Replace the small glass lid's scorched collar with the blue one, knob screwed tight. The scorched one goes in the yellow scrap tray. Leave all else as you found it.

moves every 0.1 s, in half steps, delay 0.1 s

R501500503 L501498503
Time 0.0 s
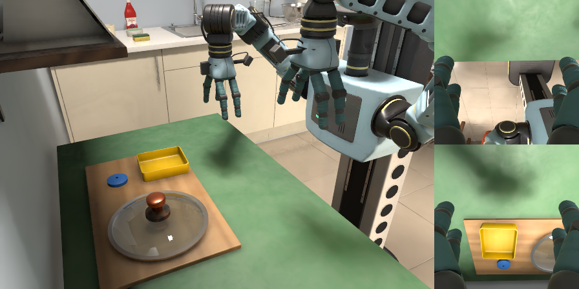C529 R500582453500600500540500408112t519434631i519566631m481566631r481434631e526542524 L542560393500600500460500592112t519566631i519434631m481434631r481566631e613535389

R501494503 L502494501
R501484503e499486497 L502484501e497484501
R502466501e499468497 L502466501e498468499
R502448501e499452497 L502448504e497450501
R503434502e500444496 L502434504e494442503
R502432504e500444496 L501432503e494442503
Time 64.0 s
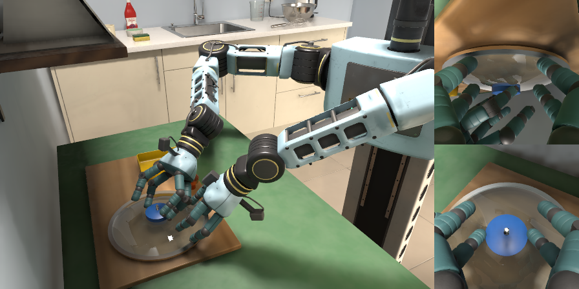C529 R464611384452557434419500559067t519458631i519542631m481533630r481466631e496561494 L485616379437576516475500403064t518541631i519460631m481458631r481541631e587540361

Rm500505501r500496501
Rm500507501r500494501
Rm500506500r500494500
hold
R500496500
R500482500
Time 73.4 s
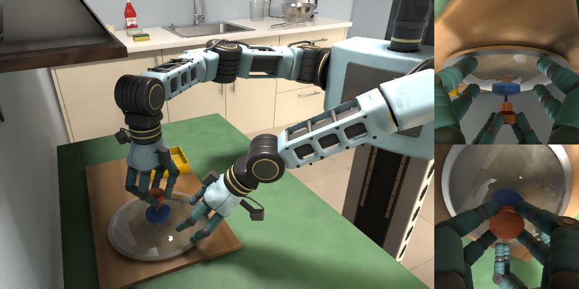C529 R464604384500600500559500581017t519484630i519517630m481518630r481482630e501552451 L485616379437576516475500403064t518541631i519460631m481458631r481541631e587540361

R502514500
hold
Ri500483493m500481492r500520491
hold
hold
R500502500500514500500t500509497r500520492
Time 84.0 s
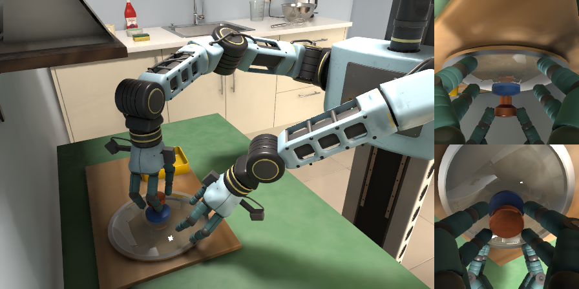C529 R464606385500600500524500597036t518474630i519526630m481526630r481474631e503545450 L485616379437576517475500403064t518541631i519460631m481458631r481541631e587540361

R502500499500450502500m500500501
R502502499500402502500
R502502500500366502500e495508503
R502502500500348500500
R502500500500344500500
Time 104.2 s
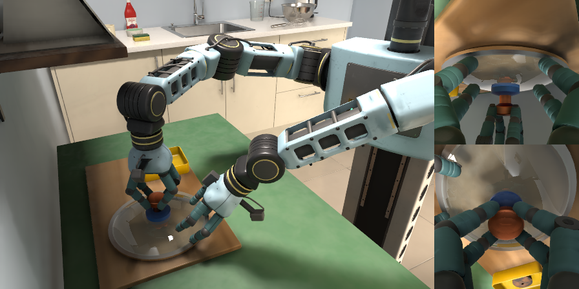C529 R464607385500600500400500506013t520485628i519515629m481516629r481483630e502549452 L485616379438576517474500403065t518543631i519461631m481458631r481541631e587540361

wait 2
Rt499519490i500470482m500467480r500533480
Rt499509496i500485493m500484493r500516493 Li500497500m500499500r500501500
Rt500499500i500501500m500501500r500499500 Lt501502500i500495500m500498500r500503500
Rt500497500i500503500m500503500r500498500 Lt501503500i500493500m500496500r500504500
Rt500497500i500503500m500503500r500497500 Lt501504500i500493501m500496500r500504500
Rm500502500 Li500492501
Lt501504500i500491501
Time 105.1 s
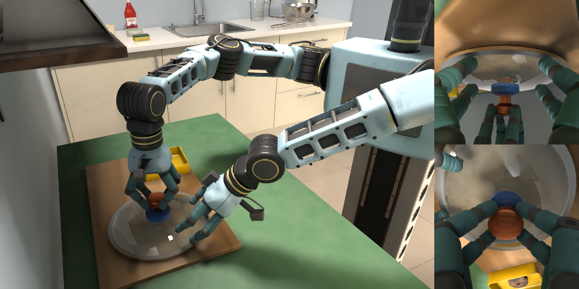C529 R464607385500600500400500501020t520482629i519518629m481520630r481479630e501549452 L485616379437576516475500403067t518544631i519460630m481455631r481545631e587540361

Ri500501500m500501500 Lt501504500i500490501
R502500500 Li500489500
Li500489500
Rt500498500i500502500m500502500r500499500 Lt500504501i500488500m500499500r500501500
R500492500t499484502i500516501m500515501r500484500 L501506502t500508500i500486499m500495500r500505500
R500480500t499478502i500522502m500521501r500476500 L501492502i500487499
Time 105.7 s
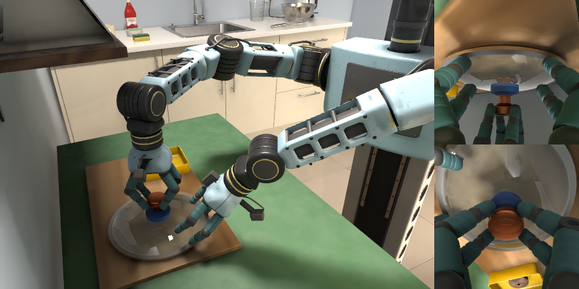C529 R464607385500600500400500502024t520480629i519520629m481522630r481478630e501549452 L485616379437576516475500403080t518548631i519452631m481454631r481546631e587540361

R502468500t499480502i500520502r500481501 L501474502t500503500i500488499
R505460503m500512500 L501450502t500499500i500497500
R518462513i500506500r500497500 L513436499t500497500i500505501
R531472526t499498500r500499500 L521436497i500508501
R549484543e483476568 L542440490
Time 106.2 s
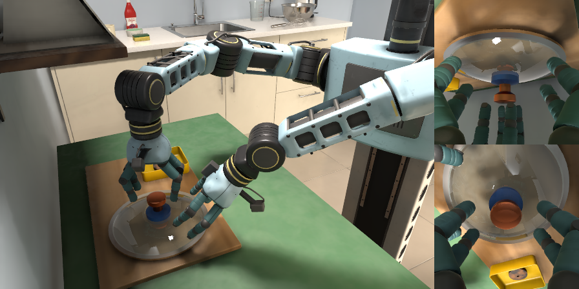C529 R465601385500600500400500502068t519458631i519542631m481542631r481457631e502547453 L485610379438576516475500403091t518551631i519444631m481450631r481550631e589536361

R567490562e482472592 L561448486
R584494576e485474605 L583450479i500502500
R595494585e489480611 L594452476
R595494585 L596454476
R589494582 L590458477
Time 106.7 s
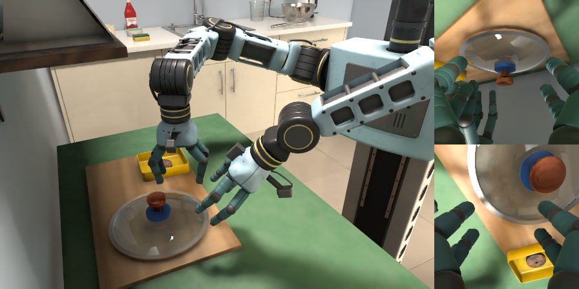C529 R479599398499600499400499502069t518457631i519543631m481543631r481457631e498542471 L499599376437576516475499403085t518551631i519449631m481450631r481550631e600524357

R574496569 L575466481
R557498553 L557476485
R535498533 L537486493
R519500517
L509496498
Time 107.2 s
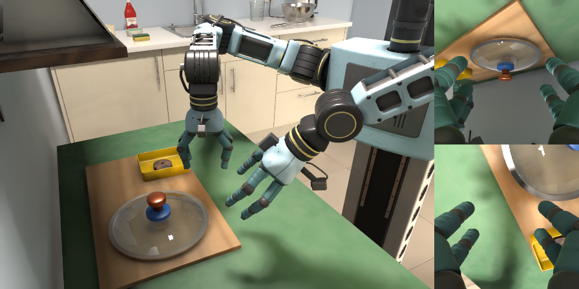C529 R491599410499600499400499502069t518457631i519543631m481543631r481457631e498541486 L511593373437576516475500403085t518551631i519449631m481450631r481550631e612516354

L504498499
hold
hold
hold
hold
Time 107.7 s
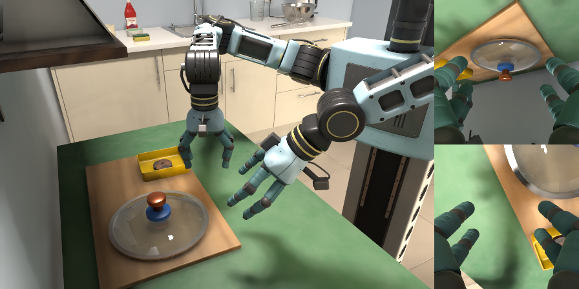C529 R491599410500600500400500502069t518457631i519543631m481543631r481457631e498542487 L511593372438576516475500403085t518551631i519449631m481450631r481550631e613515353

R504498501
hold
hold
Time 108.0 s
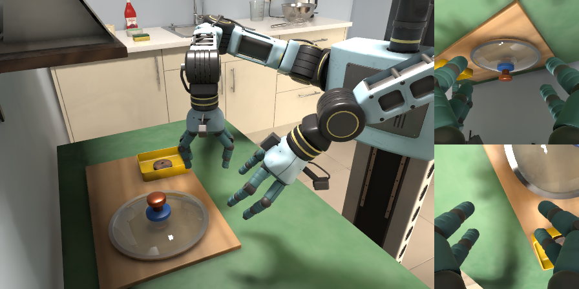C529 R491599411500600500400500502069t518457631i519543631m481543631r481457631e498542487 L511593372438576516475500403085t518551631i519449631m481450631r481550631e613515353

hold
hold
hold
hold
hold
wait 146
done
